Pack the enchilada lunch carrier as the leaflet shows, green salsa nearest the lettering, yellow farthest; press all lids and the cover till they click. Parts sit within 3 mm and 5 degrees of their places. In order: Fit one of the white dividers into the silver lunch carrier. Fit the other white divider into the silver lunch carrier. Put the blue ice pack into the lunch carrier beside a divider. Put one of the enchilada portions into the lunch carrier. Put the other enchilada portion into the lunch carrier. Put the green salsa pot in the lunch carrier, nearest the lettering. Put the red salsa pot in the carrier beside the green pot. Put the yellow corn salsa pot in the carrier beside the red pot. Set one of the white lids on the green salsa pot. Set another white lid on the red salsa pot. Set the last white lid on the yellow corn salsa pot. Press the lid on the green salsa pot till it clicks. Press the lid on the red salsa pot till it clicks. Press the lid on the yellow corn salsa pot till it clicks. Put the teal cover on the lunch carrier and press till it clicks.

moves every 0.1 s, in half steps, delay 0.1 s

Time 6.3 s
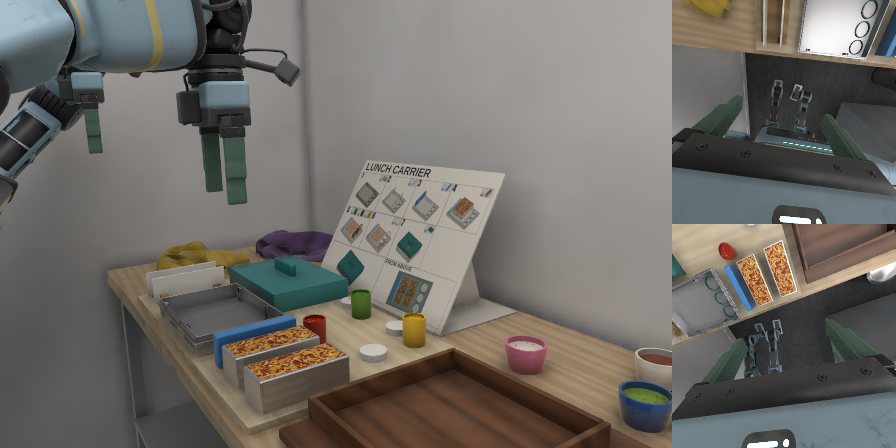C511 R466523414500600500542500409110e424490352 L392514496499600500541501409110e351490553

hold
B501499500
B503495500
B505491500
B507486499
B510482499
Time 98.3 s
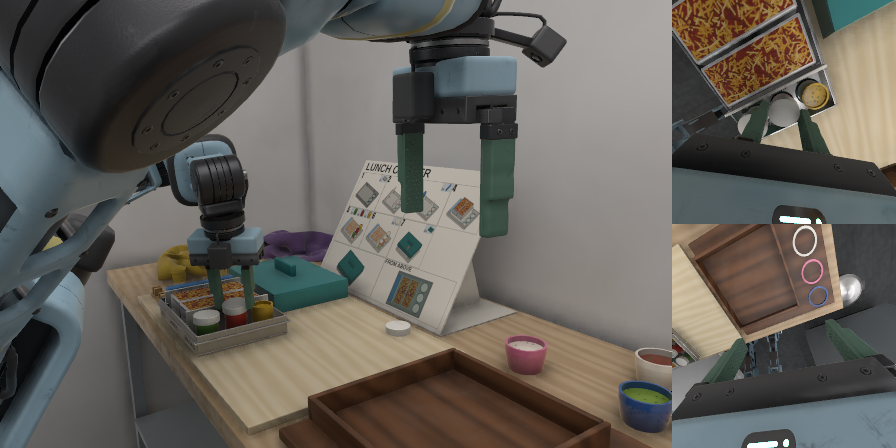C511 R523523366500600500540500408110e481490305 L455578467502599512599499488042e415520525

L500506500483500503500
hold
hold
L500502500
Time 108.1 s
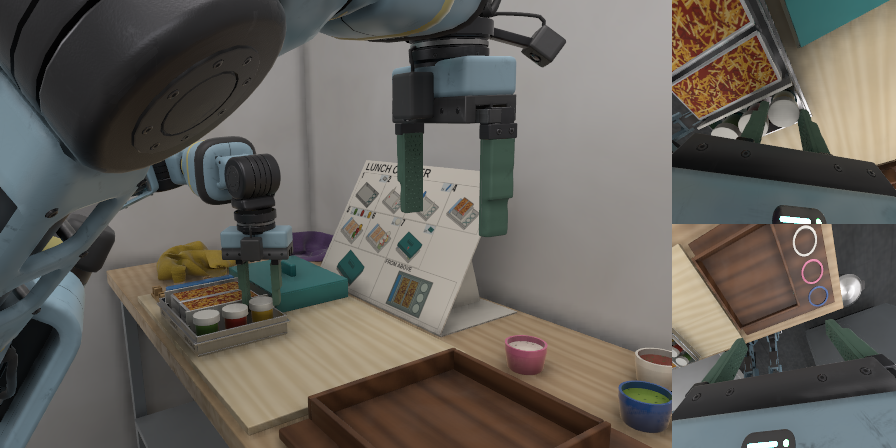C511 R523523366500600500540500408110e481490305 L466579472500600502599501488042e412523527

hold
L500500500500500500510
L500500500500500500504
hold
hold
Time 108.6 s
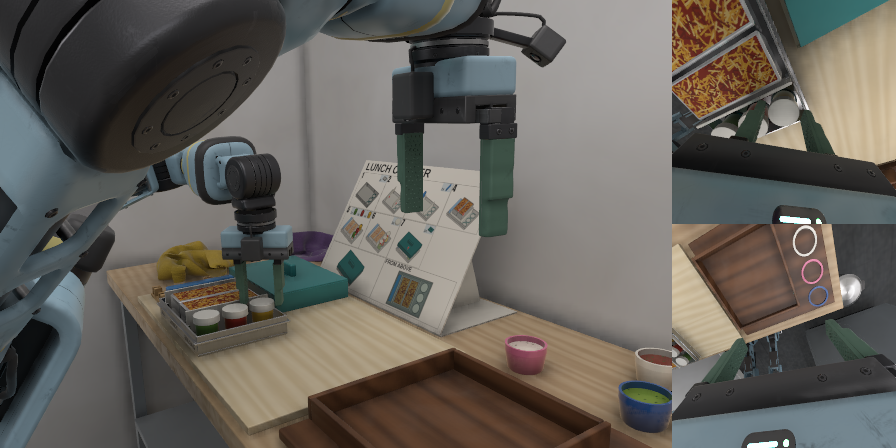C511 R523523366500600500540500408110e481490305 L466579472500600502599501488046e412523527

L500494500
L500480500498500499500
L500474500497500500500
L498484499
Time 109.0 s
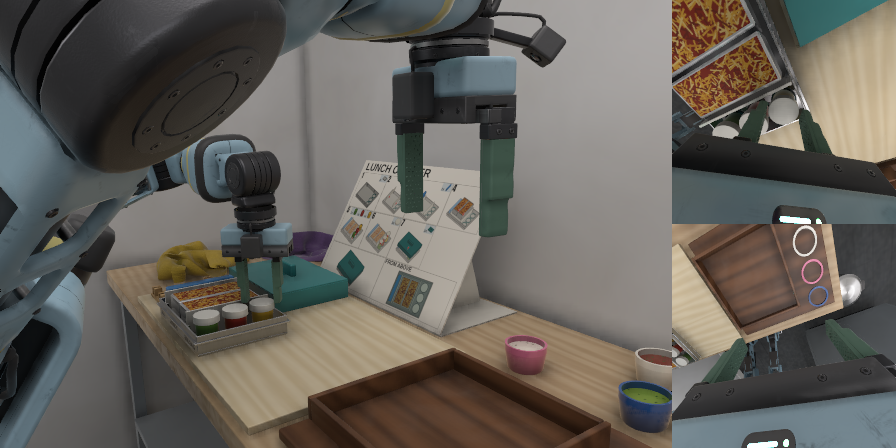C511 R523523366500600500540500408110e481490305 L466577472500600502599500488046e412523527

hold
hold
hold
L478500486500500500468
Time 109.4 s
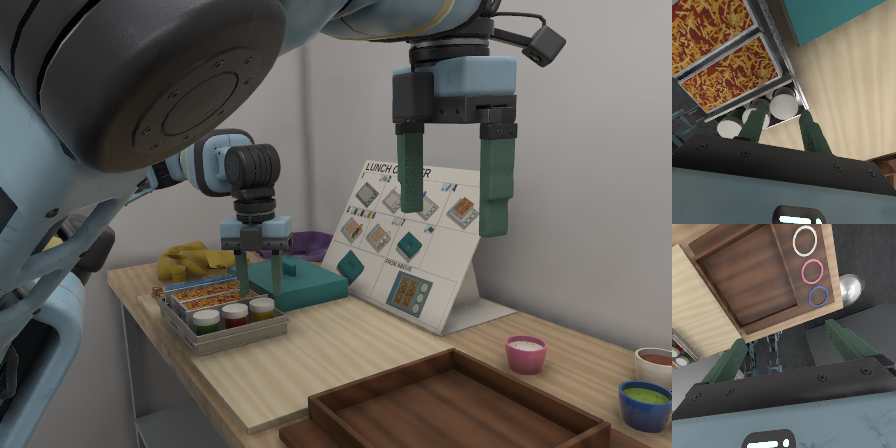C511 R523523366500600500540500408110e481490305 L465575472499600501599501488046e412522527

L457500471
L441500462
L433500456e488484503
L433502456
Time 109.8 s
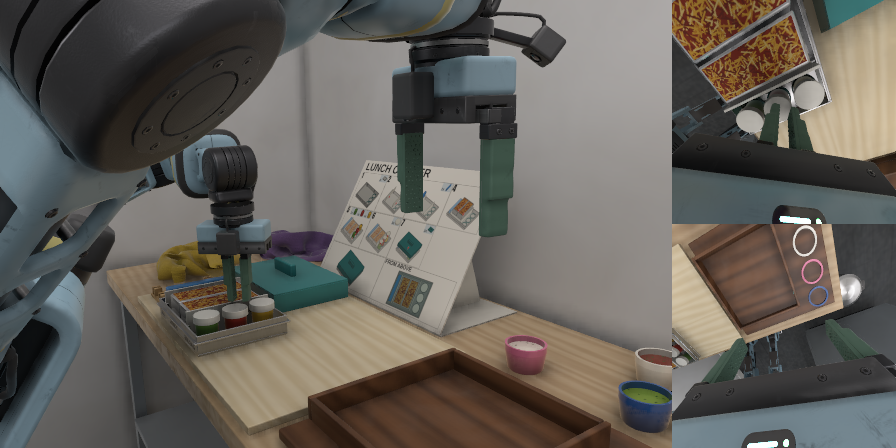C511 R523523366500600500540500408110e481490305 L455575466500600501599500488014e410521527

L440508461497500500500
L463516476
L487522491
L498522499
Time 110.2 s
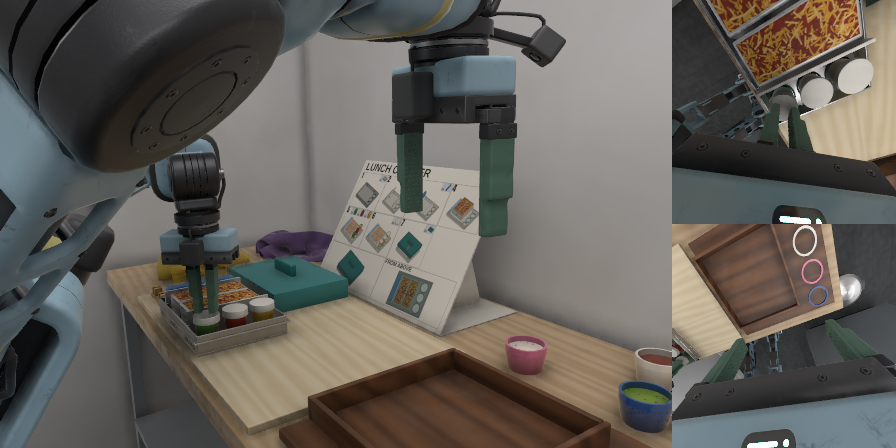C511 R523523366500600500540500408110e481490305 L445578459500600500599500488014e409520527

L500520500
hold
L500520503
hold
hold
